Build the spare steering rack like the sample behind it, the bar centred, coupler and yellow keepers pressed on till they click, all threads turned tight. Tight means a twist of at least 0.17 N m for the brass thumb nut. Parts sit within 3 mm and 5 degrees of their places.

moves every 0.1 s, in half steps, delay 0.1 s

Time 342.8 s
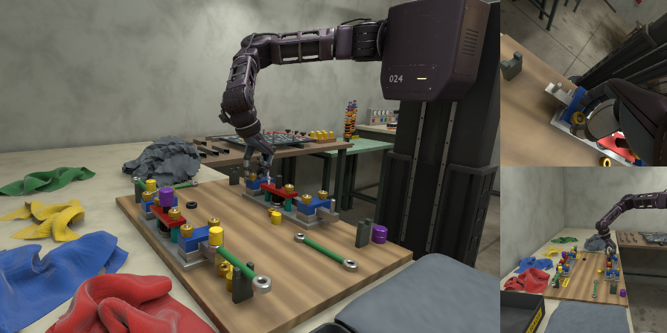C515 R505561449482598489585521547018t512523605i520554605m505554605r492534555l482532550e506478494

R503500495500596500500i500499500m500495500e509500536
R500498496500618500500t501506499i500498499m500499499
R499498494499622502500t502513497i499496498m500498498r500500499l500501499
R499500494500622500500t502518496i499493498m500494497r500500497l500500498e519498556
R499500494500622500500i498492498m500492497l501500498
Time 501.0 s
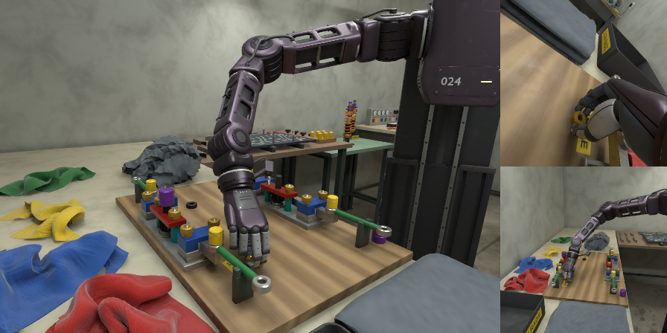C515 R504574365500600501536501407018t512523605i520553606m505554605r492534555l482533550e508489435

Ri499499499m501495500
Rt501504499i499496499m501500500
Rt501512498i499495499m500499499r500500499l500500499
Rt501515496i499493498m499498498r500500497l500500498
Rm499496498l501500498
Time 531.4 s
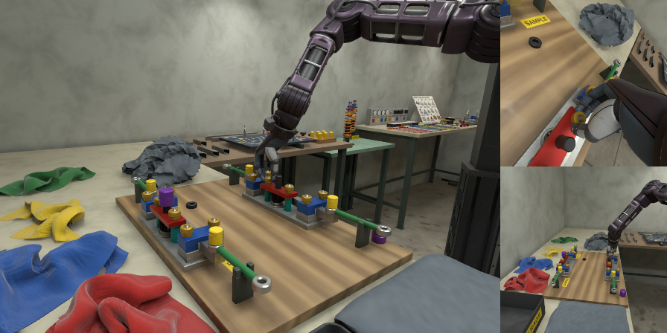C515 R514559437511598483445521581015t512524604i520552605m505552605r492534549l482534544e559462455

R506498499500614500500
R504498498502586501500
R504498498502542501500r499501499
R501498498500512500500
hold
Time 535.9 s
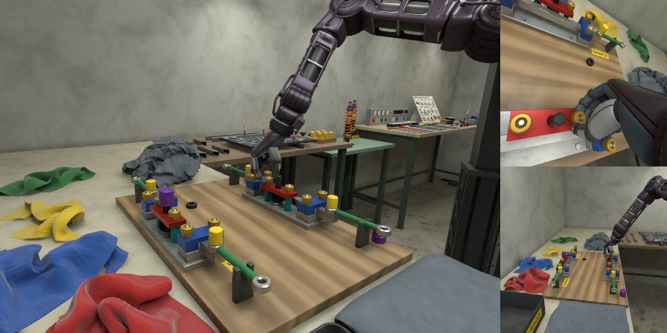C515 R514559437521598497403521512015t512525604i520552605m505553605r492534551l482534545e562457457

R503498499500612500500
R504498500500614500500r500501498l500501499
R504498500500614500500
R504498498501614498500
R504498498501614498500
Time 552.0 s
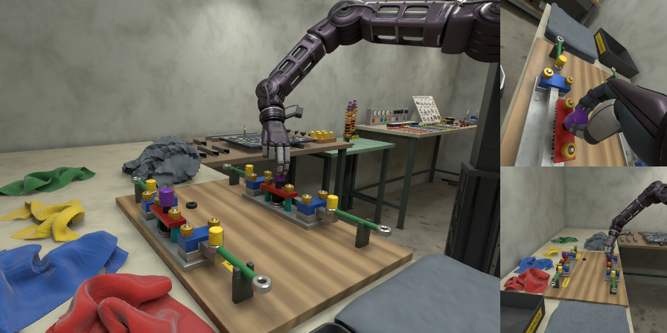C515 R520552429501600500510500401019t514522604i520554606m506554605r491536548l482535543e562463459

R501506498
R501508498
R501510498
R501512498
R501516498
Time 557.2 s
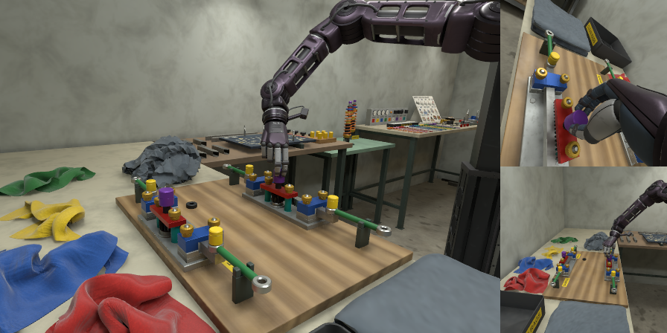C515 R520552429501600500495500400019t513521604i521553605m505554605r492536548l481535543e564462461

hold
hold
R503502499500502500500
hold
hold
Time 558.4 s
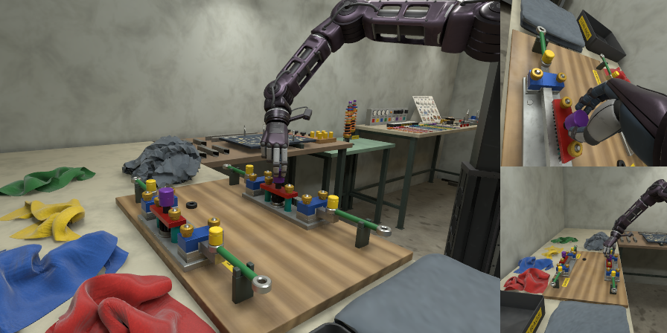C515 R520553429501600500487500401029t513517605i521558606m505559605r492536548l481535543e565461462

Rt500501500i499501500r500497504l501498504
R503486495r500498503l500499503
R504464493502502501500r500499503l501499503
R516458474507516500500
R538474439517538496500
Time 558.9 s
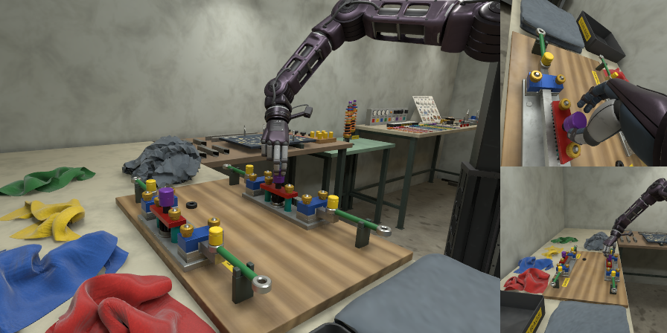C515 R521550429501600500487500401035t513515605i520563606m505563605r492533553l482533548e566459462

R552496412522552495500r500500501l500500501
R554510409523552493500
R548518417520548494500
R536538442513536494500r500501501
R520554468507520497500
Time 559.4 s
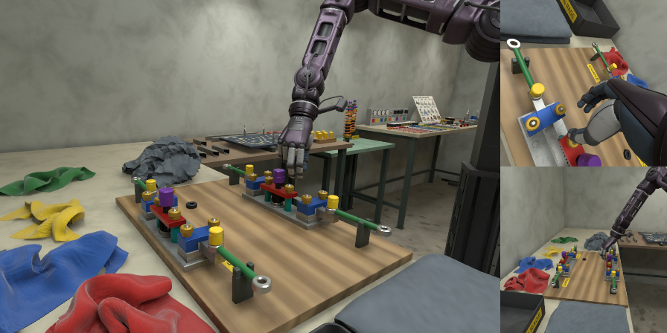C515 R531548412508599515452517414035t513515605i520563606m505563605r492533555l482533550e562444449

R506550490
R503538499
R502526501
R501524498
R501516498
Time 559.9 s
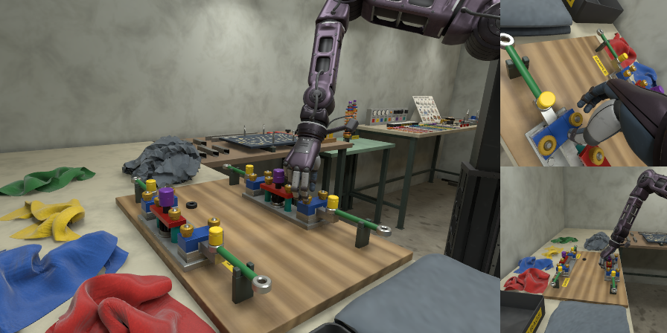C515 R534559408511598517445520419035t513515605i520563606m505563605r492534556l482533550e557452445

hold
hold
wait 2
Rt500505500i500494500m500495500
Ri500493500
Rt500505500i500493500m500495500
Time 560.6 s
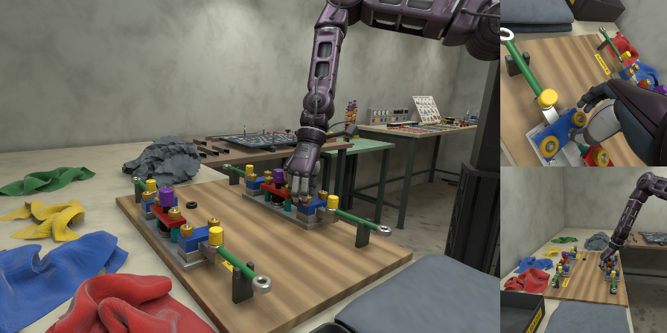C515 R534561408511598517445520419033t513516605i520562606m505562605r492534556l482533550e556454445

Rt500505500i500493500m500495500
Rt499505500i500493500m500495500
Rt499505500i500493500m500495500
Rt499500500i499498499m500495500
Rt500502499i499497499m500499500
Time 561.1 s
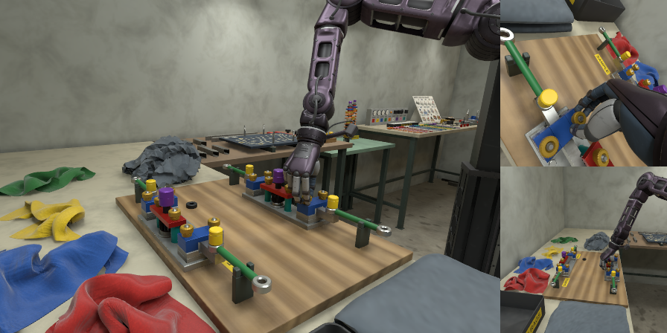C515 R534561408511598517445520419018t513523605i521552606m505554605r492534556l482533550e556454445

Rt502520494i498488496m500492497r500500499l500500499
Rt505537483i496480492m499485492r500500497l500500498
R501498498502504501500t505537482i496479491m499483491l501500498
R498498499502518501500t504538479i497478490m499482490l501501498
R496496502503536499500t503540476i500475488m501482490r500500498l501501498e497490486
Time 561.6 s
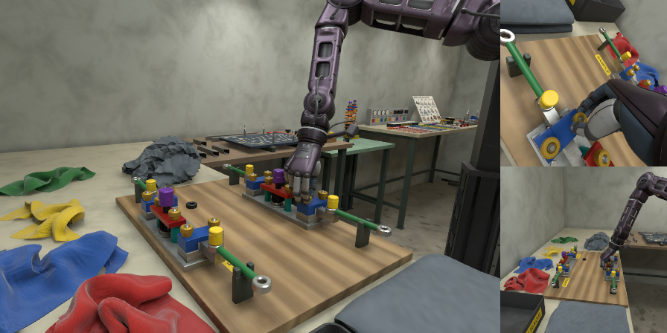C515 R534561407511598517445520419013t515526605i516551606m503551605r492534553l482533548e556454445

R496496502501546498500t503543471i497474486m499480488r500500498
R499496502502546501500r500500498l500500498
R499496502501540503500t503544469m500479487r500500498l500500498
R499496502502534501500i494477488r500500498
R499496502500526500500
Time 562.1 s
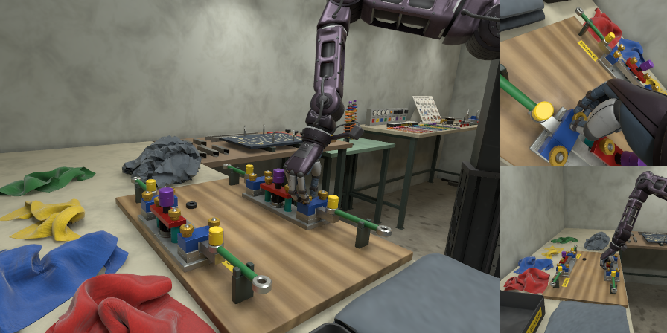C515 R534561408516598513422520441011t515526604i521548605m505552605r492534551l482534545e555453443

R496498502500520500500t504543470i494478488r500501498l500500498
R496496502502512501500i494481490m500476486
R495496504502508501500
hold
R495496504500504500500i495482490m499475485r499501499l500501500
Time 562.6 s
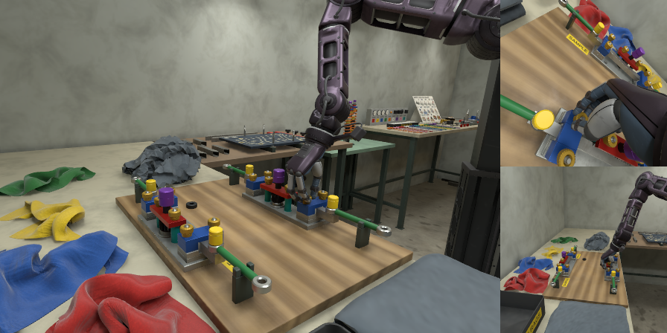C515 R534561407518598510414520454009t514527604i521545604m504553605r492535548l482534543e555454443

R495496504500504500500
R495498504502506501500
R495498504502506501500
hold
hold
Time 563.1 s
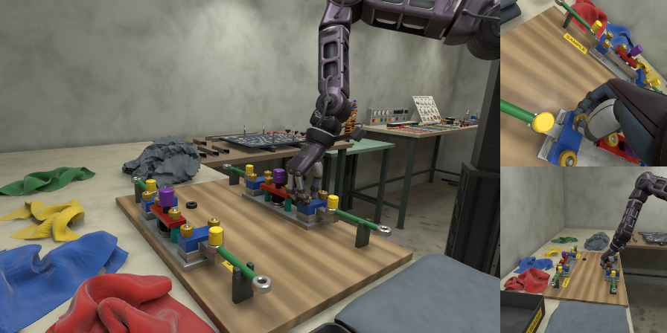C515 R534561407518598509412520457009t512527604i520545604m505553605r491536547l482535543e555454443

R494496506501502498500t502527487i498490495m500485493
Rt500503500i500499500m500498500
Rt500498500i500502500m500502500
R497498505502500501500t500497500i500504500m499504500
Rt500493499i499509500m500509500r500500501l500500501
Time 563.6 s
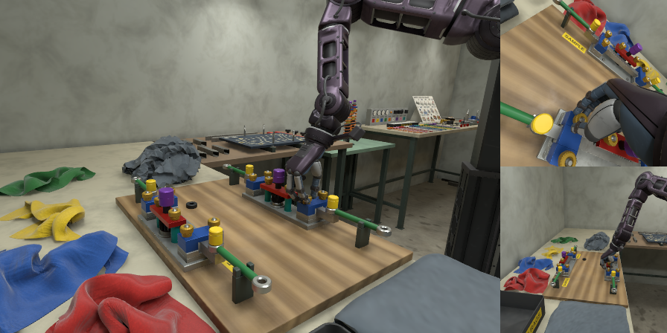C515 R534561407519598509412521458014t512523605i521547605m505554605r491536547l482535543e555453443

Ri499511500m500507500
Ri499511500m501502500r500498505l500499504
Rt501500500i500505500r500499503l500499503
R504498498500486500500t501502500i500501500
R502498497500460500500i500498500m500499500r500500502l501499503
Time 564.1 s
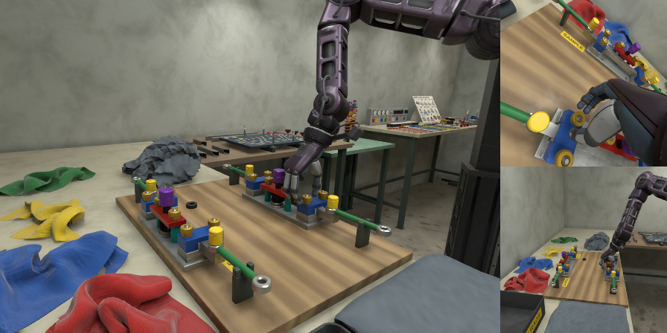C515 R533561408519598509412521458031t512517604i520561605m505560605r491534551l482534546e555453443

R502498497500436500500l501499503
R502500497500424500500
R504500498500434500500r500500502
R504500498500462500500l500500501
R503498499
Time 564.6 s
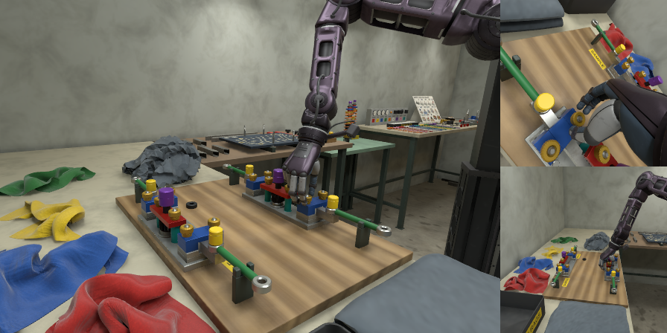C515 R533561408512598517441521422027t513519604i520559605m505559605r491534554l482533549e556453444

Rr500500501
hold
Rt500503500i500496500m500496500
Rm500495500
Rt500503500i500496500m500495500
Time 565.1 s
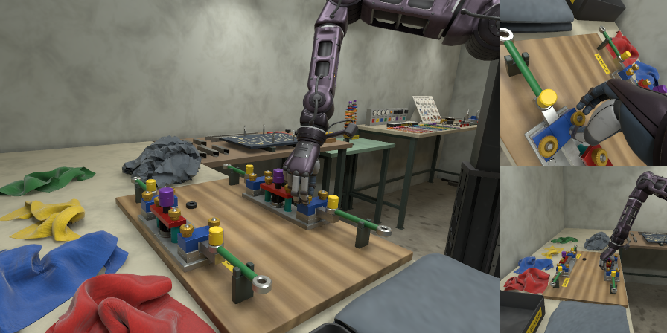C515 R534561408511598518445521419024t513520604i520557605m505557605r492534555l482533550e556453444

Rt500503500i500496500m500495500
Ri500496500m500495500
Rt500498500i500496500m500495500
Rt500506499i499497499m500497499
Rt502527491i498489496m499489494r500500498l500501498
Rt505542477i497481491m499481488l501500498
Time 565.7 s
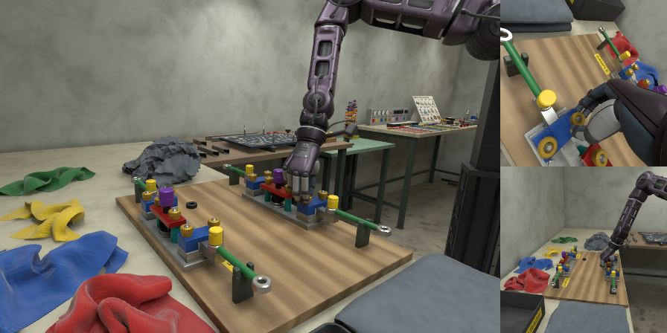C515 R533561408511598518445521419017t513522604i520552605m505552606r492534555l482533550e556453444

Rt507545471i497477488m499478486r500500498l501500498
R501500498500502500500t507544471i496476488m500478487r500500498l501500498
R500498496500516500500i495476488r500500498
R499498497500532500500r500500498l500500498
R499500497502540501500r500500498l500500498
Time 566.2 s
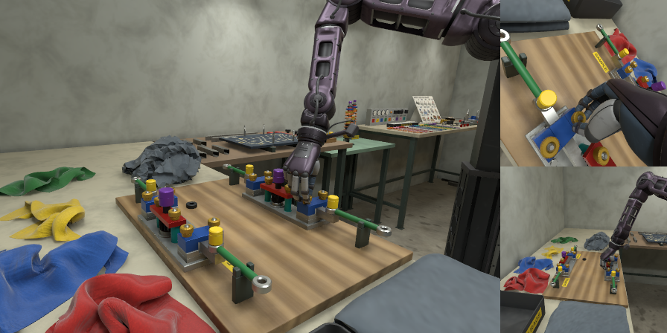C515 R534561408512598516440521423012t510526604i520551605m504550604r492534552l482533547e556453444

R499500497502540501500e496496488
R500500500502536501500t511544470r500500498l500501498
R500500500500532500500
R500498500500524500500
R501498498500516500500t514542472i495479489m500480488r500501498l500501499
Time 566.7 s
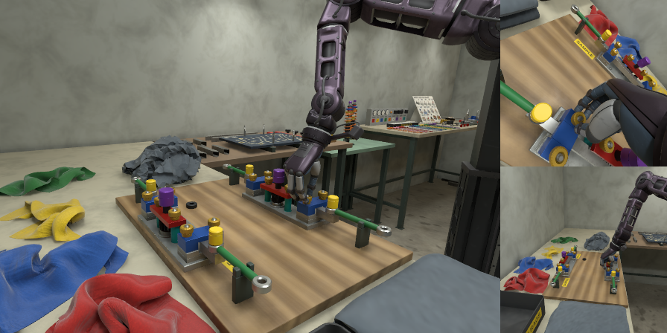C515 R534561408516598512420520444011t507526603i521549604m504550604r492534549l482534544e555453443

R501500498501510498500l500501499
R501498498501506498500t516543470i495478488m500478487l500501499
R501498498501504498500i494478488r500501499
R502500497502504501500t516543470i494477488
R501498498502504501500
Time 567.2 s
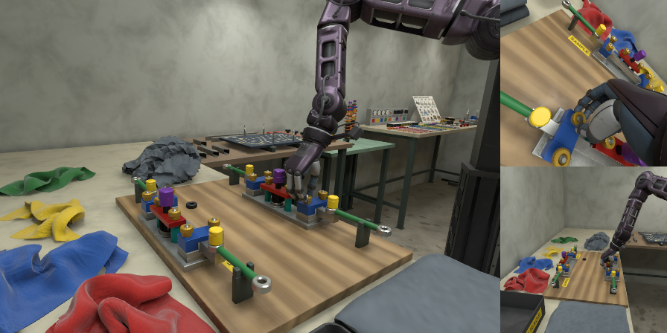C515 R534561408517598511416520450011t507526603i521549604m504550604r492535547l482535543e555453443

R501498498500504500500t517544469m500479488
R501500498500504500500
R502500497500504500500
Ri495475487
R502500497501502498500
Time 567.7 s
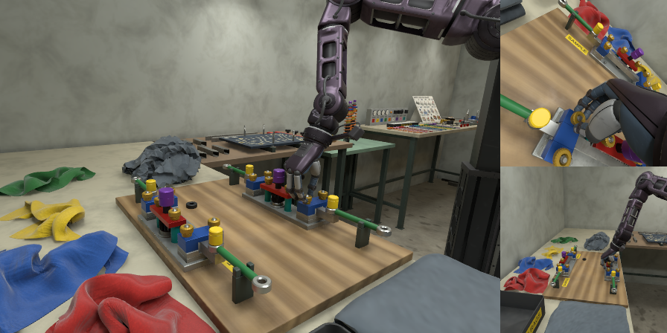C515 R533561408517598510414520452011t509526604i521550605m504549604r492536547l482535543e555453443

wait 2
Rt515540476i496479490m500483491
Rt506517495i498492497m500493497
Rt500499500i500501500m500501500
Rt499497500i499503500m499503500
Rt500495499i500505500m500505500
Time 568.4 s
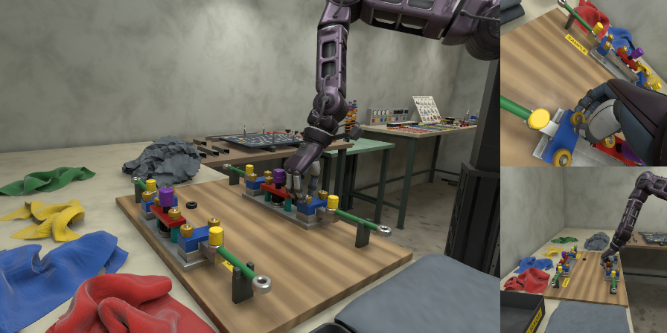C515 R533561408517598510414520452013t509525604i520550605m504550604r492536547l482535543e555453443

Rt503493500i500510500m500510500r500498502l500500502
Rt504494500i500507500m501510500r500498505l500498504
Rt503498501m501505501r500499504l500499503
R501496498t502501501m501500501r500500503l501499504
R501472498r500500502l501499503
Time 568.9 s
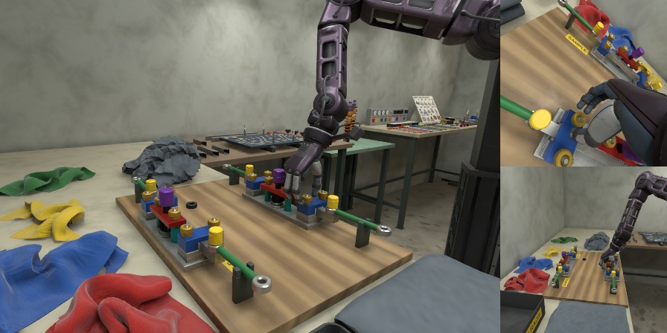C515 R534561408518598510414520453031t511517604i520560605m504561605r492534551l481534546e555453443

R506446501500504500500
R526446518500528500500r500500502
R551466536500554500500l500500501
R557500542500560500500r500500502l500500501e511500523
R546526533500548500500e496526514
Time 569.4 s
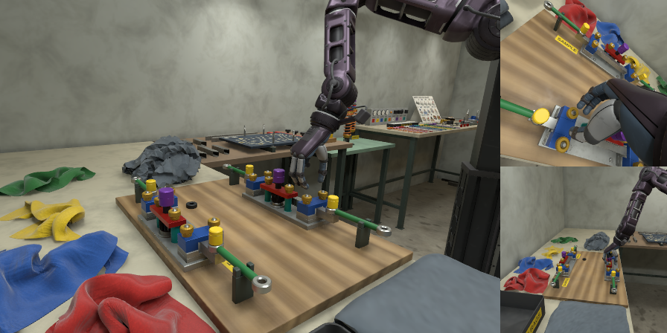C515 R540552412519598506406520474028t512519605i520560605m505559605r492534554l482533549e560445446

R525536517500526500500
R511532505
R504526500
R503524499
R501516498
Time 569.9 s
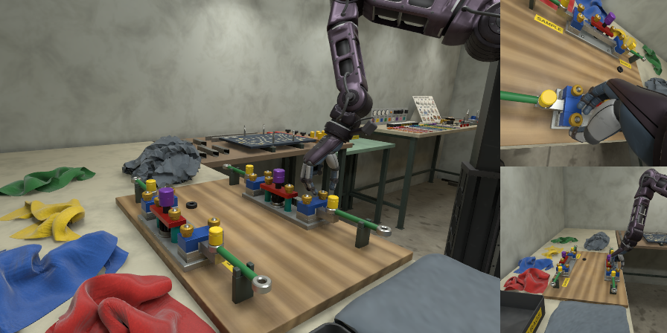C515 R544559416520598502403520490028t512519605i520560605m505559605r492534555l482533550e558451447

hold
hold
hold
Rt500506500i500496500m500495500
hold
Rt500506500i500496500m500495500
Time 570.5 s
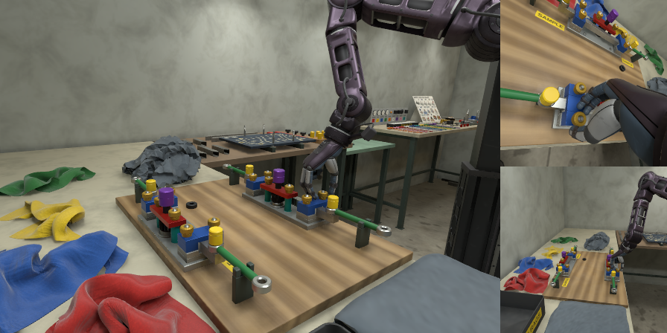C515 R544561416520598502403520490024t512521605i520558605m505557605r492534555l482533550e557453447

Rt501500500i500496500m500495500
Ri500496501m500495500
Ri500496500m500500499
Ri500495500m500501499
R504500498t500501500i500494500
Rt500508498i499496499m500497499
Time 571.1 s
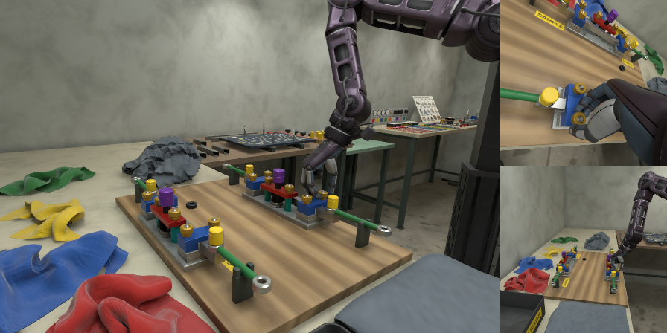C515 R544561416520598502403520490018t513522605i520552606m505554605r492534555l482533550e557453447

Rt502525491i498489495m500489495r500500498l500500498
Rt504536482i496483491m499483491
Ri496482492r500500497l501500498
R502498501501510498500i497482492m500484493l501501498
R501498503501528498500t505535482i499480491m501484493r500500498
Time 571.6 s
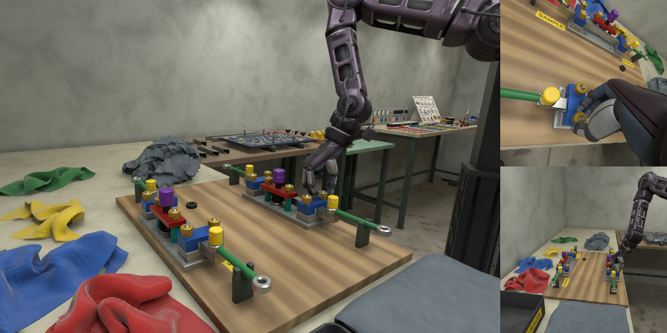C515 R544561415520598502403520489013t513526604i518551605m503551604r492534553l482533548e557453447

R501498503501542498500r500500498l500500498
R502498501500546500500t504533483i496483492r500500498l500500498
R502498504500542500500t503536480i497480491m502483491r500500498
R501498506500538500500t503539476i497478489m503482490r500500498l500500498
R502498504500530500500m502481489
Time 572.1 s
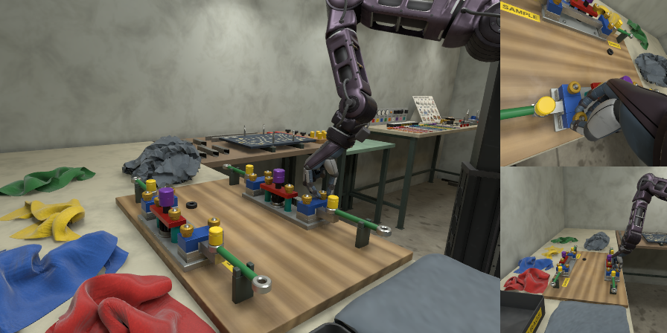C515 R544561415520598496404521519011t515527604i520550605m502551604r492534550l482533545e556455447

R503500502501522498500t500535481i497482492m498482491r500501498l500501498
R503498502501514498500t501539477i497481491m498481489
R503498502500508500500t503541473i496479489m501479488
R502498504500506500500t504542471i496476487m504480488r499501499l500501500
R502498504500504500500
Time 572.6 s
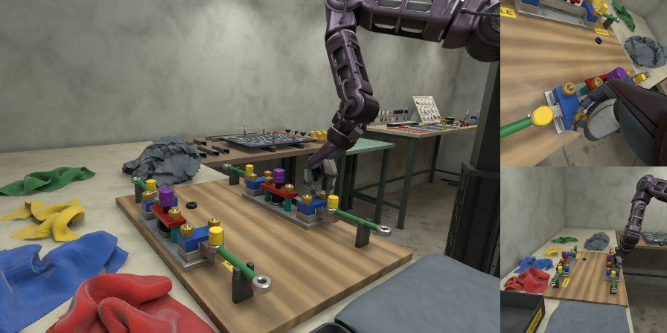C515 R544561415519598492409521536011t514527604i518550605m502551604r492534547l482534543e556457446

R502498501500504500500t501538477i495480491m500482490l500501499
R502498501500504500500t500536479i495482492m500483491r500501500
R502498501500504500500t501540475i494481490m500481489
R501500498500504500500t503543471i493479489m497478488r500501500
Rm498478487
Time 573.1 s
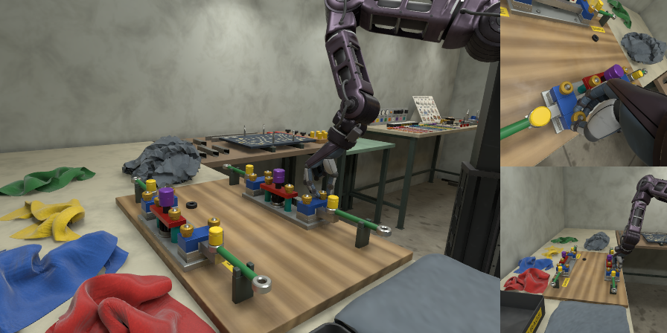C515 R544561416518598492411520540011t513526604i522549605m505552604r492536547l482536542e556457446

Rm499477487l500500501
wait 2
Rt502527488i497488495m500486494
Rt500503500i500499500m500498500l500500499
Rt500498500i500502500m499502500
Rt500497500i500504500m499504500
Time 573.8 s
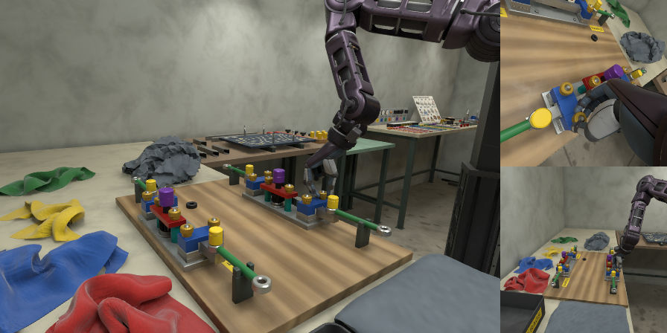C515 R544561416518598492411520541014t512524605i522550605m505552605r492536547l481536542e556457446

Rt500493499i500508500m500508500r500500501l500500501
Ri500508500m501509501r500498503l501498504
Rt500496500i498507500m501503501r500498506l501499503
R501498498t500500501i498503500r500499503l501499503
R501498498500488500500i499500500r500500502l501498503
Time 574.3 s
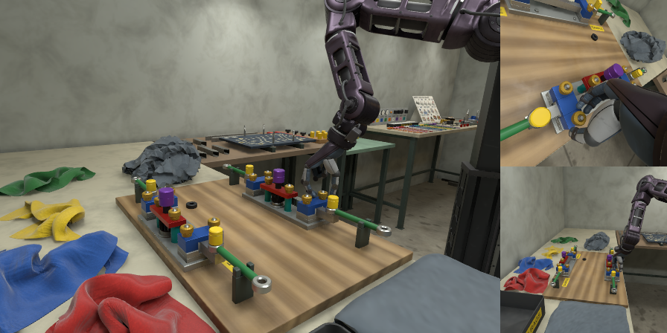C515 R544561416519598491411520540030t512518604i521560605m505561605r492534551l482534545e556457447

R501498498500460500500t500502500r500500502
R502500497500436500500l500499502
R500498496500424500500
R502500497500434500500r500500502l500500501
R501498498500464500500l500500501
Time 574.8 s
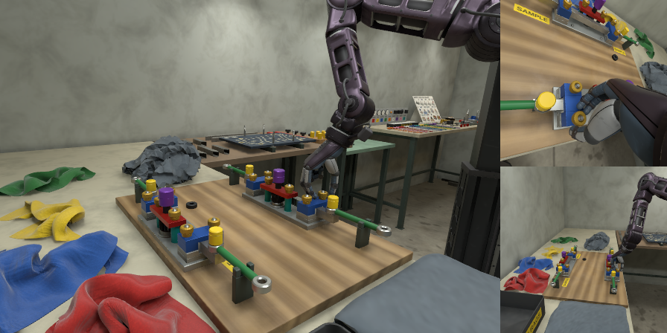C515 R544561416521598500402521500027t512520604i520559605m505559606r492534553l482532548e557454447

R503500499500488500500l500500501
Rr500500501l500500501
R502500497
Rt500504500i500496500m500495500
hold
Rt500504500i500496500m500494499
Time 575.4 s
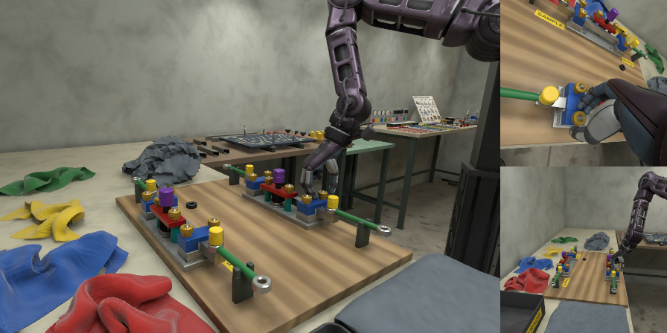C515 R544561416521598502403521490025t512520604i520558605m505558606r492534555l482532550e557453447

Rt500504500i500496500m500494499
Rt500501500i500496500m500495500
Rt500499500i500496500m501500500
Rt501507498i499497499m500496498
Rt503527490i498489496m499487494r500500498l501501499
Rt506541477i496481491m499480489l501500498
Rt504535482i497483493m499483491r500500497
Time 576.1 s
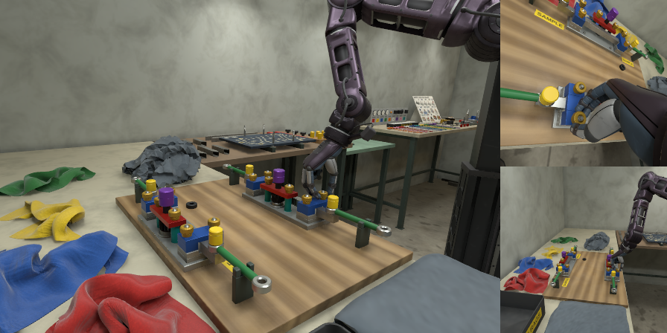C515 R544561416521598502403521490015t513525604i520552605m505552605r492534555l482533550e557453447

R500498500500502500500t504534483l501500498
R499498502500516500500t504537479i500479491m503483491r500500498l501500498
R498498499500530500500t503533483i498482493m504487494r500500498
R498498499502538501500t504537478i498479490m504487493r500500498l500500498
R498498499502540501500t504541474i500476488m503484491r500500498l500500498
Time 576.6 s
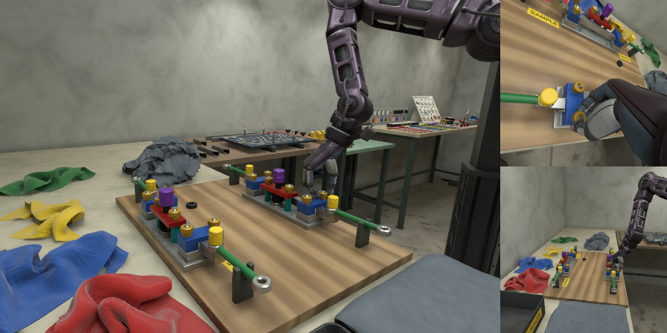C515 R544561416520598500402520499012t513526604i516553605m501548603r492534552l483533547e557454447

R499498497500536500500t506544470i496476488m501482489r500500498
R498498496500532500500i492479490r500500498l500501498
R498498496500524500500i494478489r500501498
R499498494500516500500i494477488
R499498494500508500500
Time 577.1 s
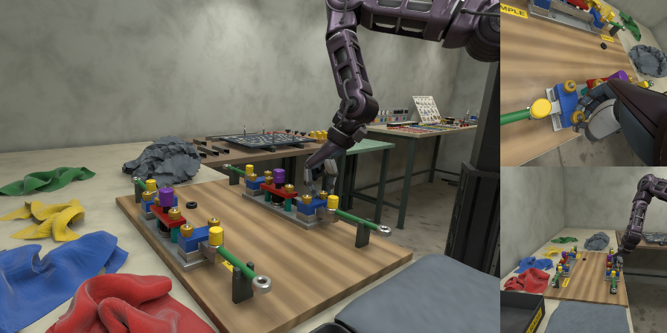C515 R544561416519598495406520527011t510527604i522551605m505549604r492534549l482533544e556456447

R499498494498506499500
R499498494498504499500r499501499l500501500
R499498494498504499500
R499498494500504500500t511543470
R499498494500504500500
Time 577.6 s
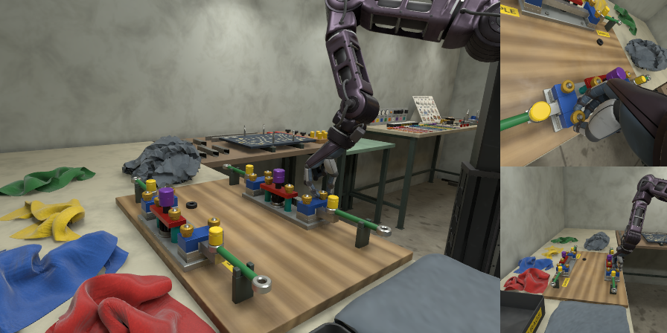C515 R544561416519598494408520532010t509527604i523550604m505550604r491535547l482534543e556456447

R499498494500504500500
hold
R497498493498502499500t512543470i493477488r500501499l500501499
hold
hold
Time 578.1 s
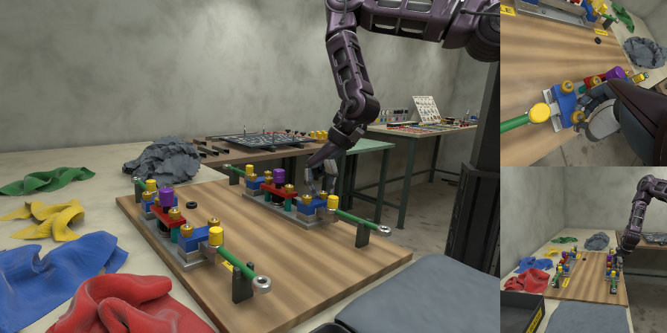C515 R544561416519598494408520535010t509527604i523550604m505550604r491536547l482535543e556457447

Rt510539477i495480490m499484492
Rt504516494i498492497m500494497
Rt499499500i502500500m500501500
Rt499498500i503501500m499503500
Rt499497499i502504500m500505500
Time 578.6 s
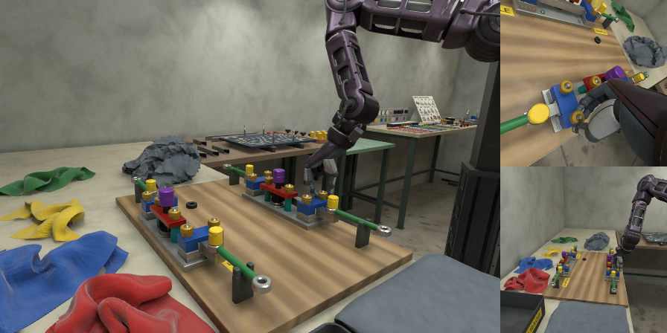C515 R544561417519598493409520535014t510525604i521553605m505550604r491536547l482536542e556457447

Rt502493500i500509500m500510501r500499503l500499503
Rt503493500i499506500m500510501l500499502
Rt503496500i498503500m500506501r500498506l500499504
R502498501t502500500m500501500r500500504l501498505
R500476500500492500500m500498500r500500503
